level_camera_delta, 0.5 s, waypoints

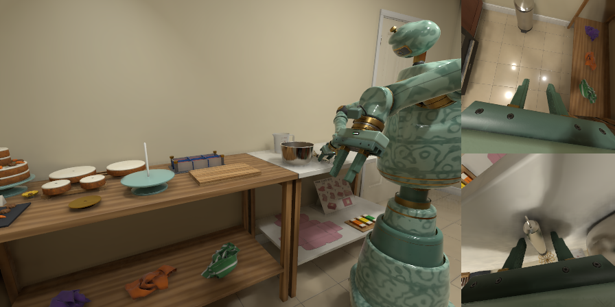R 583 355 1322, -13 75 65, -98 0 -19, 50. L 280 183 524, -49 85 -19, -36 0 93, 36. Base. Camera 1222, -1 22 97, 100 3 0

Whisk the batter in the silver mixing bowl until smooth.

R508451464500500500500 L501500500499499501500 B500500500
